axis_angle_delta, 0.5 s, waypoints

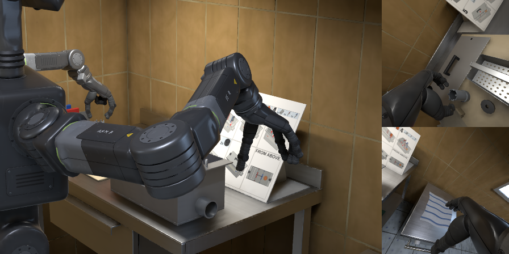R 427 -332 275, 0 0 -100, 100 0 0, 96, tips 15 -12 123, 21 106 124, 4 106 125, -13 107 122, -28 104 102. L 450 670 120, -4 17 -98, -99 14 7, 46, tips 16 -17 124, 24 -77 125, 6 -77 125, -10 -41 66, -22 -39 60. Base. Camera -317 -1337 723, 47 83 -29, 87 -49 1

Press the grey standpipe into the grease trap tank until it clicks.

right position: 0.0 0.0 0.0; thumb: 0.0 0.0 0.0
left position: 0.1 0.0 -0.1; rotation: -0.71 -0.11 -0.70 13.6; gripper: 4.5; thumb: 0.0 0.0 0.0; index: 0.0 0.0 0.0; middle: 0.0 0.1 0.0; ring: 0.0 0.0 0.0; little: 0.0 0.0 0.0
base: 0.0 0.0 0.0
